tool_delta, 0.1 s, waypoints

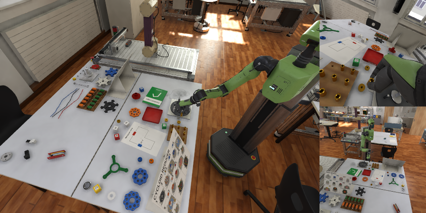R 207 955 801, -7 98 -20, -95 -1 32, 3, tips 15 33 124, 16 59 125, 7 44 63, -10 42 56. Base. Camera 1789, 2 74 67, 100 -3 0

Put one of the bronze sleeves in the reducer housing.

R411485486494499531497t501511496i502490496m500501499r500500500 B499500500
